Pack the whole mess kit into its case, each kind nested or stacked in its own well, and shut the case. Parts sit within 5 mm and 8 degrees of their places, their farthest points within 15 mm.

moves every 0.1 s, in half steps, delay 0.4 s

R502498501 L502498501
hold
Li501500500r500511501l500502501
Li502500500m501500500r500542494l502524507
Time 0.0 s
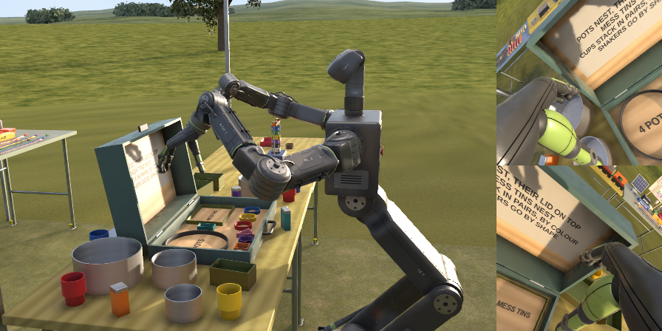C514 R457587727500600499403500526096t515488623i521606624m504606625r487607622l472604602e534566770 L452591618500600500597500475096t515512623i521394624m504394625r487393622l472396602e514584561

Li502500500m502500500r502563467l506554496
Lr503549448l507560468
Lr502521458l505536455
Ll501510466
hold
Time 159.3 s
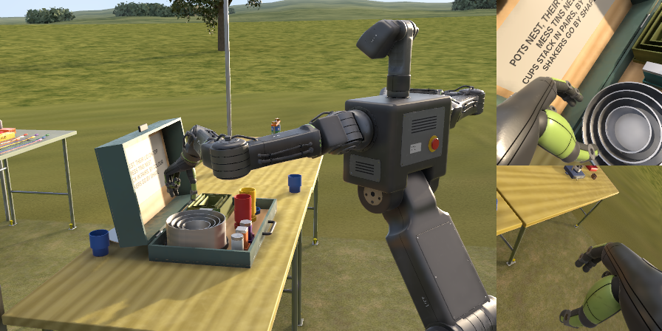C514 R629605769500600500486500599071t515504624i524589626m506589625r490540566l479540559e701557710 L447615637500600499578499437070t515496624i524411625m507411625r490460566l479461560e490567549

L480394524508490498500t500488500i500512500m500512500
L472400535512488497500t500488500i500512500m500512500
L464408543516484498500t500489500i500512500m500512500
L456416552520480497500t500490500i500512500m500512500
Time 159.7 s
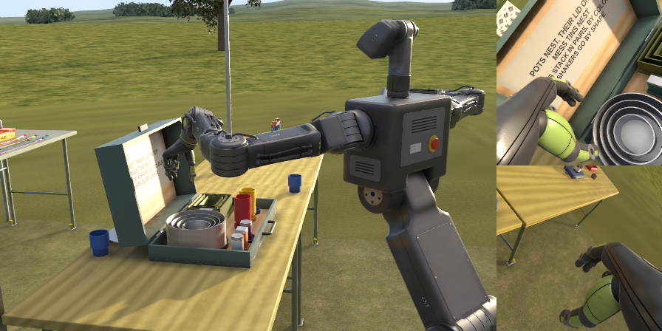C514 R629605768500600500486500599071t515504624i524589626m506589625r490540566l479540559e701557710 L446597638501600501579500439069t515495624i523411625m507411625r490460566l479461560e488566553

L450428560522476496500t500491500i500505500m500505500e483482580
L445436565524474495500t500497500i500505500m500505500
L443446570526472497500t500497500
L441456572526472497500t500497499m500503499
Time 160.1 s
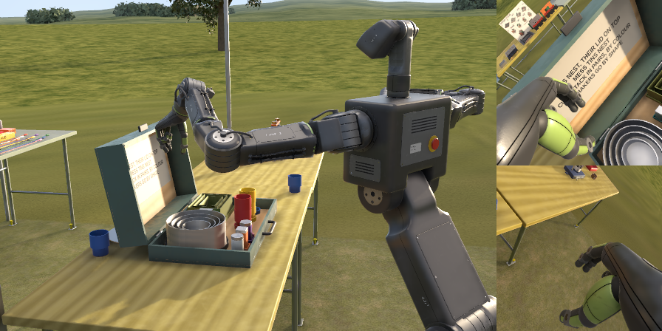C514 R629605769501600500486500599071t515504624i524589626m506589625r490540566l479540559e701557710 L440577647503599511585504448039t515481624i524427625m507426625r490460566l479461560e483564568

L441462572527472499500t501488497i499506499m500506498r500500498l500499498
L441462572528472503500t500499500i501500500m499500500r499500500l501500500
L441462571526472505500i500498500m500498501r500500501
L445468569526472505500m500497501r500500501l500500501
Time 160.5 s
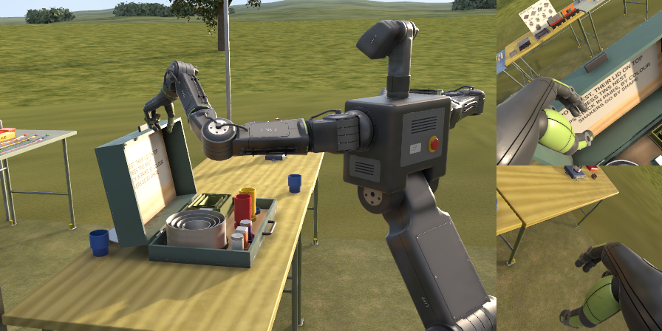C514 R629605769500600500486500599071t515504624i524589626m506589625r490540566l479540559e701557710 L428564662503596529594508466027t515475624i524433625m507433625r490460566l479461560e482560586

L451492562524474504500i500499500
L460516549519478503500
L475530528511486503500
L488532510505494503500
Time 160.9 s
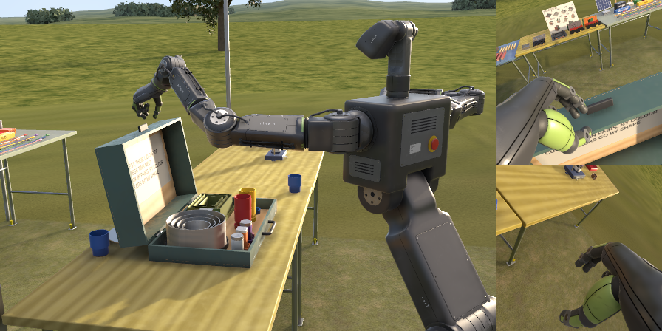C514 R629605769500600500486500599071t515504624i524589626m506589625r490540566l479540559e701557710 L415556679495589546598512487023t515472624i524434625m506434625r490460566l479461560e484554604

L497522497
hold
hold
hold
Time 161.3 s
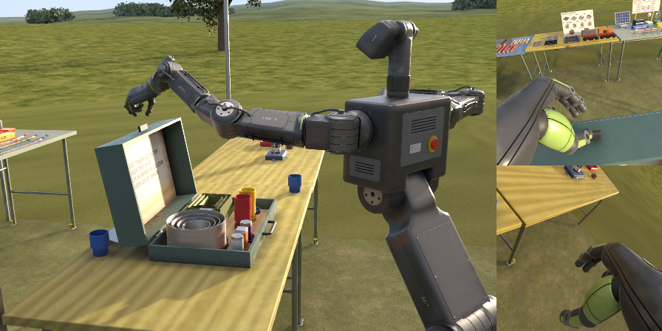C514 R629605769500600500486500599071t515504624i524589626m506589625r490540566l479540559e701557710 L407559689488583555599514501025t515473624i524433625m506433625r490460566l478461560e487555611

hold
hold
L499500498
L499500496
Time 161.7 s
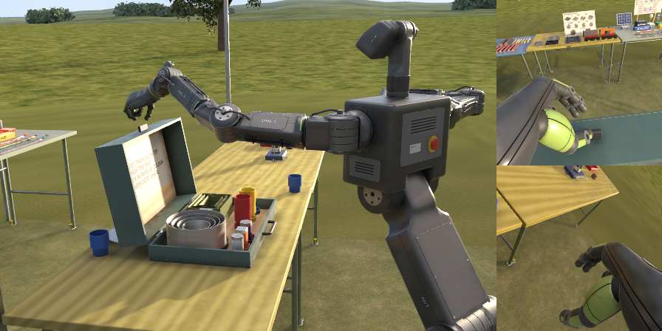C514 R629605769500600500486500599071t515504624i524589626m506589625r490540566l479540559e701557710 L407561688487582555599515501025t515473624i524433625m506433625r490460566l478461560e486556610

hold
hold
L503506495502500499500
L505516495
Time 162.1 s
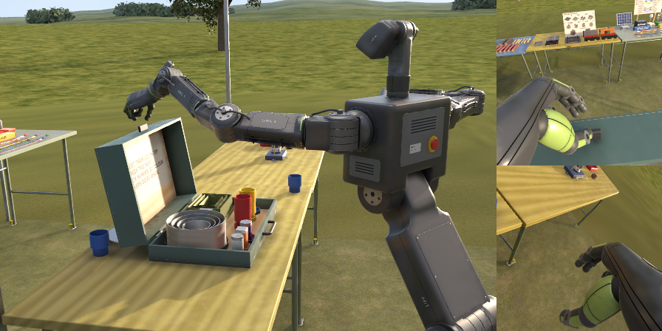C514 R629605769500600500486500599071t515504624i524589626m506589625r490540566l479540559e701557710 L407561688487583555599515501025t515473624i524433625m506433625r490460566l478461560e487556611

L505522495e496514485
L505524495t500495500i500505500m500505500
L505524495
L505518496t500495500i500505500m500505500
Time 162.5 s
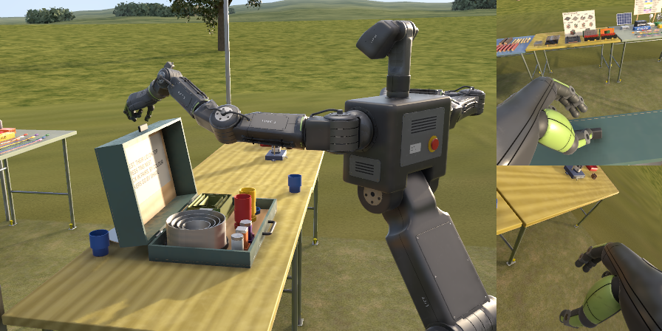C514 R629605769500600500486500599071t515504624i524589626m506589625r490540566l479540559e701557710 L407563688487582555599515501025t515473624i524433625m506433625r490460566l478461560e486558609

L503508497t500496500i500505500m500505500
Lt500496500i500505500m500505500
Lt500496500i500505500m500505500
Lt500496500i500505500m500505500
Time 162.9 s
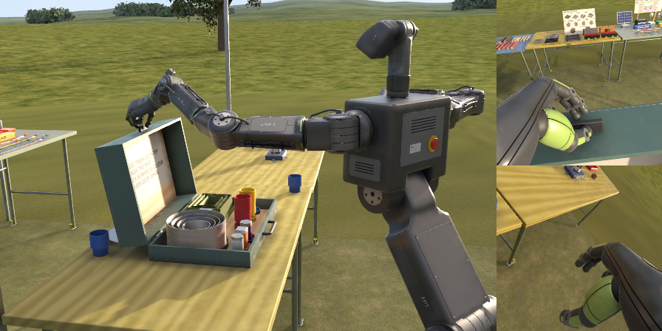C514 R629605769500600500486500599071t515504624i524589626m506589625r490540566l479540559e701557710 L408568688487582556599515501015t515468624i524438625m506438625r490460566l478461560e485561606

Lt500501500i500506500m500501500
Lt501490497i499505498m500505497r500500499l500500499
Lt502479492i497509496m499509495r500500497l501500497
Lt503471487i496512494m499513493
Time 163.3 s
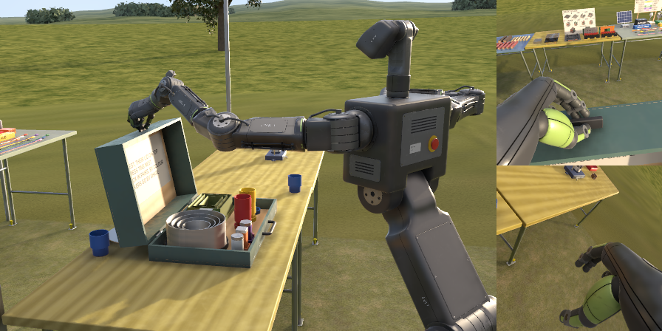C514 R629605769500600500486500599071t515504624i524589626m506589625r490540566l479540559e701557710 L408569688487582556599515501007t515465625i524443626m506443626r490460566l478461560e485561606

Lr500500497l501499497
Li498514494m499514493r500500497
Lt504474489r500500497l500500498
Lr500500497l500500498
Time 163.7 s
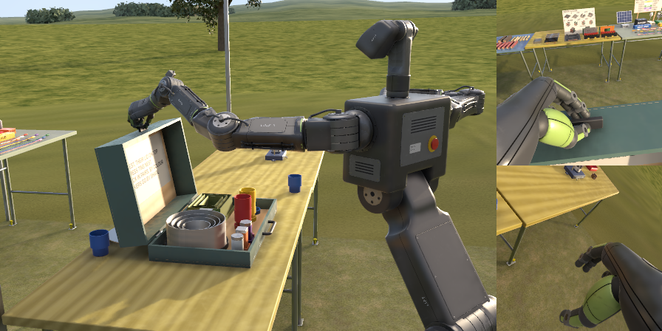C514 R629605769500600500486500599071t515504624i524589626m506589625r490540566l479540559e701557710 L408569688487582556599514501004t515463624i523444626m506444625r490460564l479461557e485561606

hold
Lr500499497l500499498
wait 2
L501496498r500499499l500499498
hold
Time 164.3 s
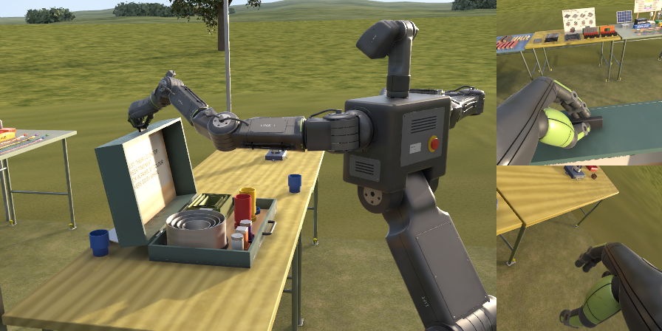C514 R629605769500600500486500599071t515504624i524589626m506589625r490540566l479540559e701557710 L408569688487582555599514501003t515463624i525445625m507444625r490459558l479459553e485561606

hold
Lr499499499
L503494497
L515492494501500504500
L535488490503502510500
L562482485505502517500
L586480480506504521500
L599482476505504524500
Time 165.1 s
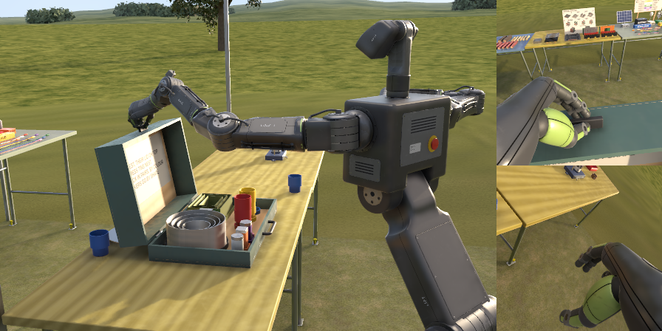C514 R628605769501600500486500599071t515504624i524589626m506589625r490540566l479540559e701557710 L409569687487582556599515501003t516462624i525445625m507444626r490458556l478458551e485562605

L606488477505506526500
L606496477506506528500e501518435
L606502477506506528500
L606508477503506526500
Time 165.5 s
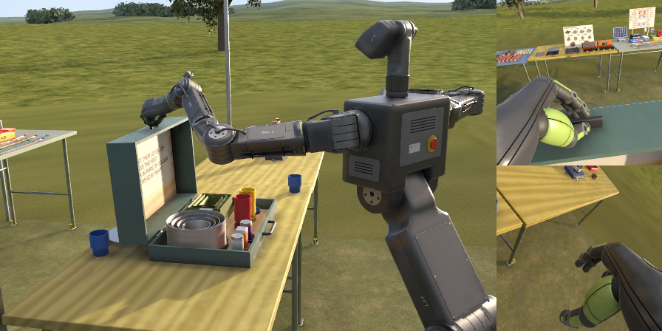C514 R629605769500600500486500599071t515504624i524589626m506589625r490540566l479540559e701557709 L424566684476577559595530500003t516462624i525445626m507444626r490458556l478458551e482569590

L604516477503506526500
L602522478503504526500
L601528476503504526500
L597536477503504526500e508526485
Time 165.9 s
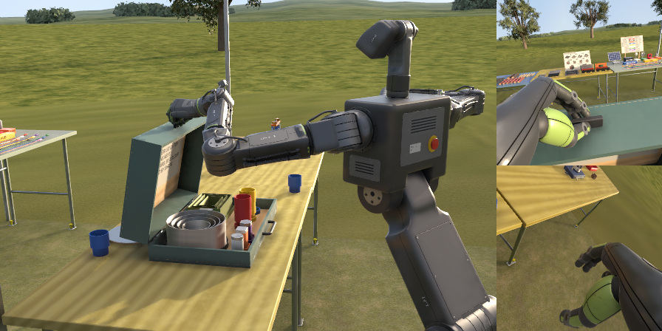C514 R629605769500600500486500599071t515504624i524589626m506589625r490540566l479540559e701557710 L446566680462569562587549499003t516463624i525445625m507444625r490458556l478458551e483574578

L594542478503506526500e510530491
L590548479503504526500e510536499
L586552480503504526500
L584558481502504529500
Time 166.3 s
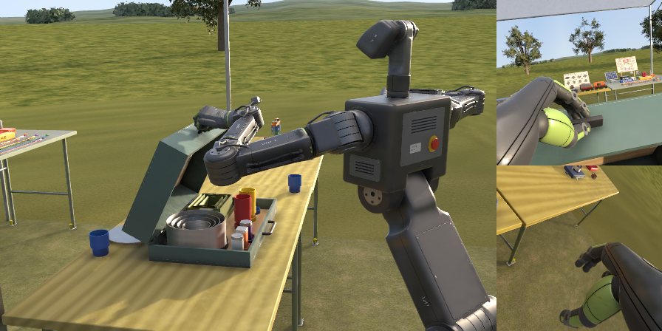C514 R629605769500600500486501599071t515504624i524589626m506589625r490540566l479540559e701557710 L466572676451558565575566498003t516463624i525445625m507445625r490458556l478458551e485579573

L580564482502504529500t504472488m498512494r500499499
L574570482504502528500
L570572483503502526500e525554510
L564576484499504525500e525548508
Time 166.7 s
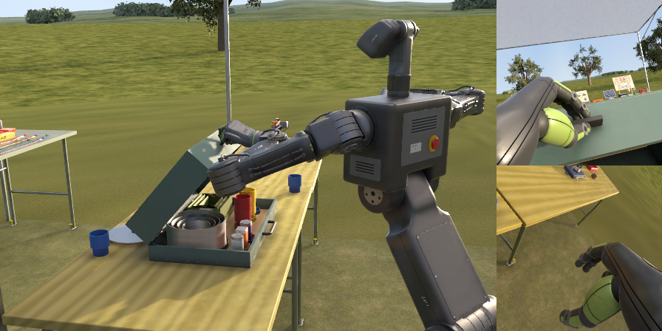C514 R629605769500600500486500599071t515504624i524589626m506589625r490540566l479540559e701557710 L487585672442545568558581497003t516464624i525446625m507446625r490458556l478458551e488589573

L558580486498504523500e526546505
L554584485496504522500e528544505
L548586487493504521500t504470486i497511495m500510495e528540505
L542590488490504517500e528538505
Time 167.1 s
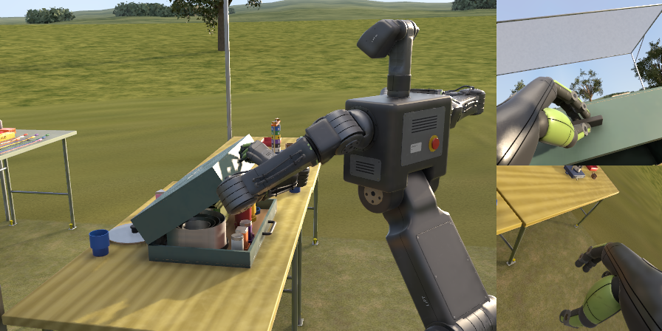C514 R629605769500600500486501599071t515504624i524589626m506589625r490540566l479540559e701557710 L502601669436533570542591496003t515464625i524447625m506446624r490457556l478458551e494601575

L539590489490504515500e528536505
L531586491489504513500t504471487i497510496m499509496e527530507
L523576492489502511500e522526506
L517560493490502507500e518520505
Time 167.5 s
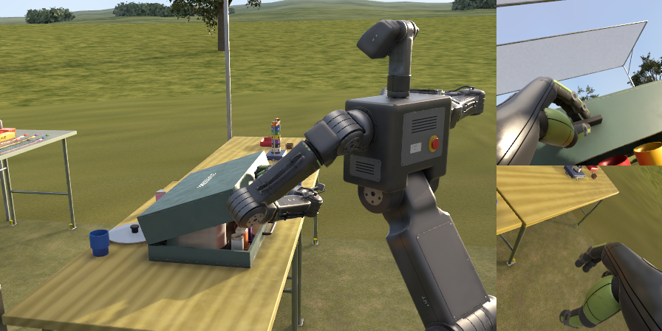C514 R629605769500600500486500599071t515504624i524589626m506589625r490540566l479540559e701557710 L511618667435527570530595491002t516465625i524448624m507447624r490457556l478458551e500610576

L511542495493500504500e514514504
L507528494495500504500t504469486i497508496m499507497
L505524495t503476491i498506498m499505498
L503512495496500501500t501492498i500502499m500502499
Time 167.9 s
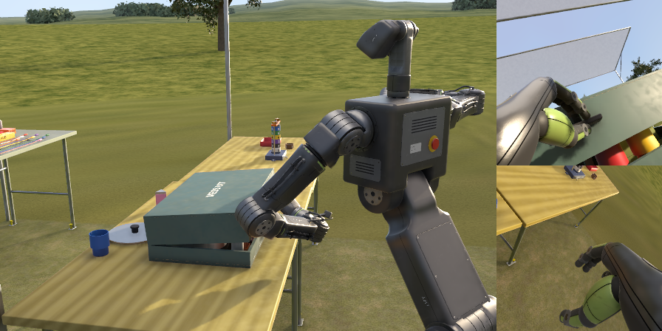C514 R629605769500600500486501599071t515504624i524589626m506589625r490540566l479540559e701557710 L517635666433527570521596483003t516466625i524448624m507448624r490457556l478458551e505616577

L503504495t500501500i501499500m500499500
Lt500504500i500498499m500498499
L499502498t500506499i500497499m500496499
Lt500510499i500487500m500487500r500502504l500502504
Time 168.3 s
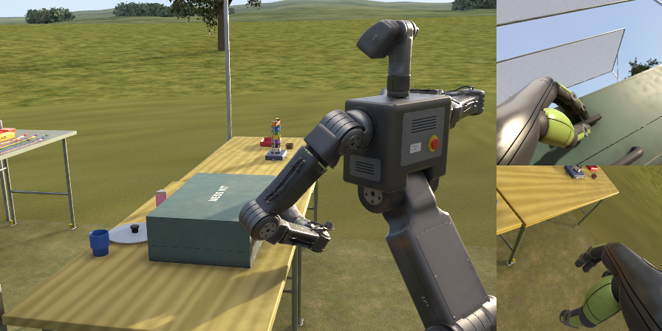C514 R629605769500600500486500599071t515504624i524589626m506589625r490540566l479540559e701557710 L518640665433526569518597481004t516466625i524447625m506447624r490457556l478458551e507618578

L498500499499500498500t500507500i501486501m500485501r500501504l500501503
Lt500503500i500490501m500491501r500502507l501502506
Li499498500m500498501l501500503
Li499501500m500499502r500500503l500500503
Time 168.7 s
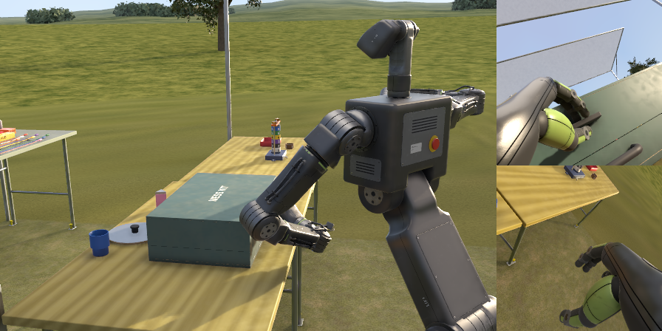C514 R629605769500600500486500599071t515504624i524589626m506589625r490540566l479540559e701557710 L518640665433527569518596480017t516472624i524440624m507440624r490458557l478459552e507618578

Lr500500502l500500502
Lt499499500r500500502
Lm499497501r500500502
Ll501500501
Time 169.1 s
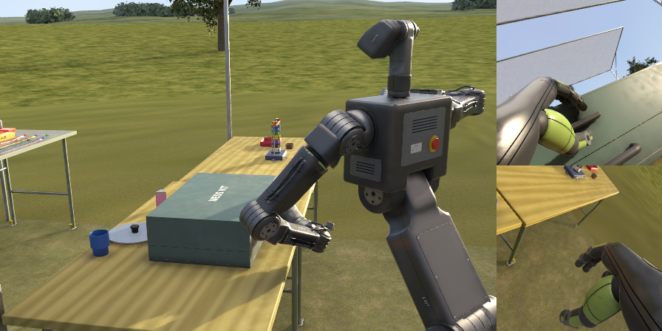C514 R629605769500600500486500599071t515504624i524589626m506589625r490540566l479540559e701557710 L518640665433527569519596480028t516475624i524432625m507433625r490459563l478460557e507618578

L499498498r500500501
L505498496
L513498494m500497501
L527500492m500499500e517514495
L535498490m501501500e526522489
L533498491e523518492
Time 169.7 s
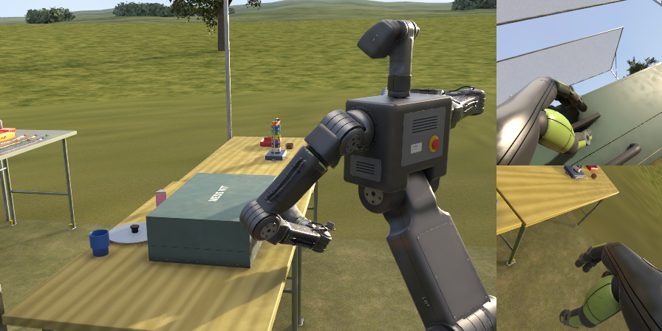C514 R629605769500600500486500599071t515504624i524589626m506589625r490540566l479540559e701557710 L519640665433527569519596480028t515474624i524432625m506431626r490459566l479460559e507618578

L523496492
L511484495
L501470498
L496444499
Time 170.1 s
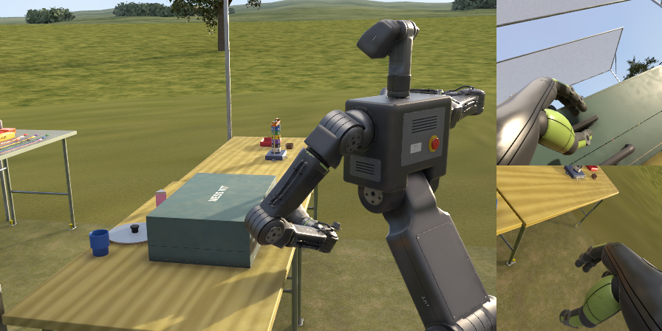C514 R629605769500600500486500599071t515504624i524589626m506589625r490540566l479540559e701557710 L525640664433528569519596480028t515474624i524432625m507431626r490459566l479460559e512621576

L489422499497498497500
L473410499493496491500
L454408500488494487500e458458491
L435424504484492481500e454450492
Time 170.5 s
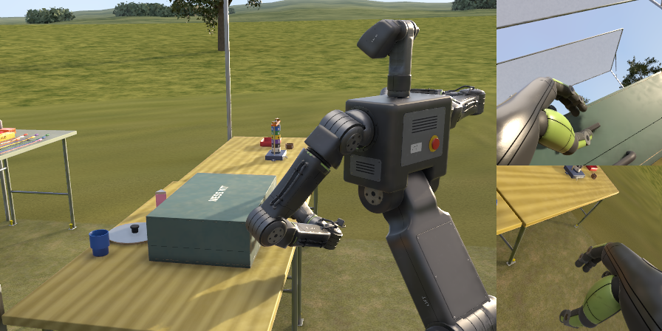C514 R629605769500600500486500599071t515504624i524589626m506589625r490540566l479540559e701557710 L526634663433528569519596480028t515475624i524432625m507431626r490459566l479460559e510620576

L422446505479490477500e457450489
L418466502478488473500e461450486
L418478496478488473500e465446485
L418484490478488473500e467442478
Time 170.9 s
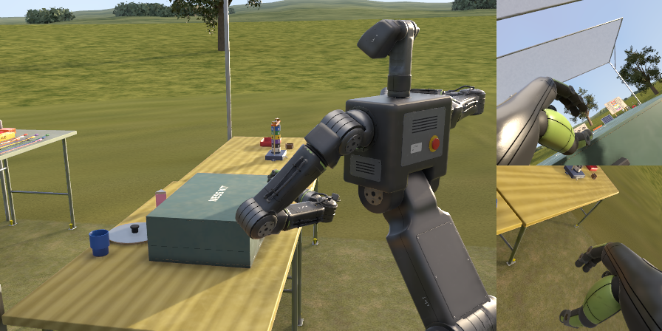C514 R629605769500600500486500599071t515504624i524589626m506589625r490540566l479540559e701557710 L517616664433540563529592473028t515474624i524432625m507431626r490459566l479460559e502612573

L422486482480488472500e470440473
L426486473479488470500
L428486466481490470500
L430486457481490470500
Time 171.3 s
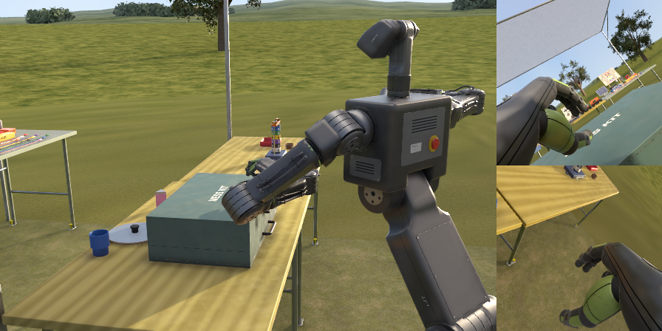C514 R629605769500600500486500599071t515504624i524589626m506589625r490540566l479540559e701557710 L499612664439562548549578462028t515474624i524432625m507431626r490459566l479460559e494600570

L432486450481488468500
L435486447483488467500
L437488445483488469500
L436488443483488469500
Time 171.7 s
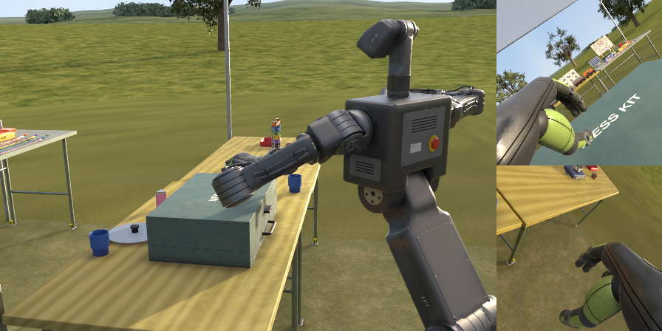C514 R629605769500600500486500599071t515504624i524589626m506589625r490540566l479540559e701557710 L484610656451580533568559457028t515474624i524432625m507431626r490459566l479460559e490586560

L434486444483488467500
L434486444483488467500
L437488445483490469500
L442490450486490471500
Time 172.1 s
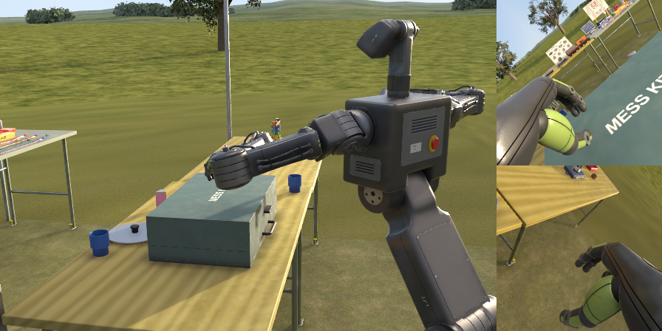C514 R629605769500600500486500599071t515504624i524589626m506589625r490540566l479540559e701557710 L470608644469593519583536458028t515474624i524432625m507431626r490459566l479460559e491572549

L450490456487492475500
L464492467489494482500
L475494478493496490500
L490498488496498495500
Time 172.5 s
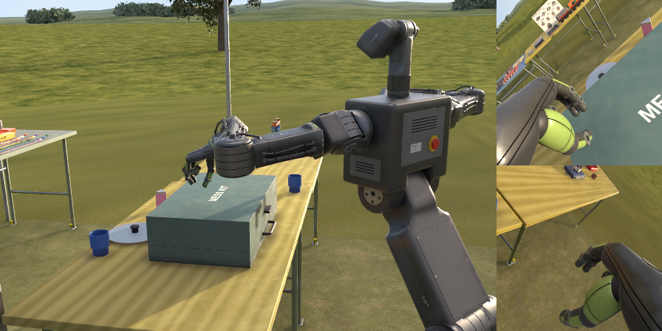C514 R629605769500600500486500599071t515504624i524589626m506589625r490540566l479540559e701557710 L458605633490599505592511462028t515474624i524432625m507431626r490459566l479460559e493565544

L498498494
hold
hold
hold
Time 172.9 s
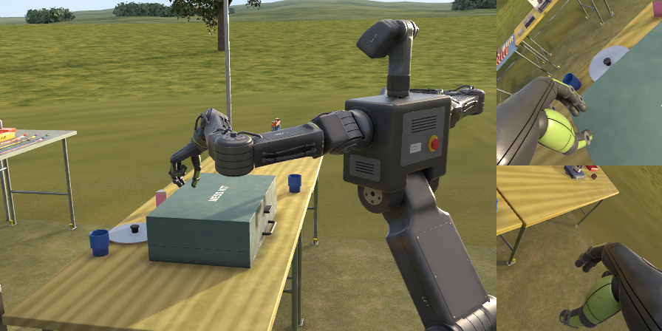C514 R629605769500600500486500599071t515504624i524589626m506589625r490540566l479540559e701557710 L452604627500600500594500465028t515474624i524432625m507431626r490459566l479460559e492564544

B505498506
B514496518
B524493531
B533490542
B542488553
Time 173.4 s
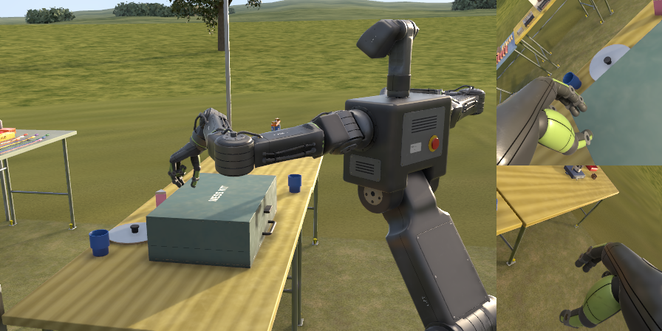C514 R628605769500600500485500599071t515504624i524589626m506589625r490540566l479540559e700557711 L452604627500600500594500465028t515474624i524432625m507431626r490459566l479460559e493564544

B549487561
B554486569
B557485573
B560485576
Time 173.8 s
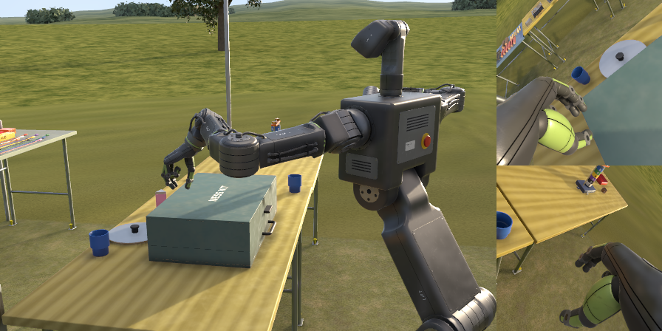C514 R603605782500600500474500596071t515504624i524589626m506589625r490540566l479540559e682557734 L446604620500600500597500477028t515474624i524432625m507431626r490459566l479460559e496564543

B561485578
B559485575
B556485571
B551486565
